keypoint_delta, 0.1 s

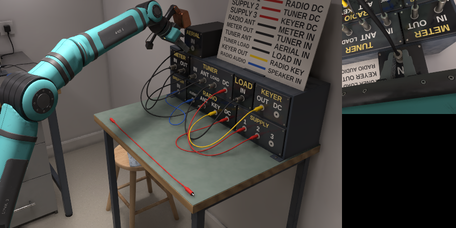R 51 416 1423, 61 69 40, -56 1 83, 16. Camera 688, 0 45 89, 100 1 0

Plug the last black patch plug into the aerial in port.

R501500499491499513509499486
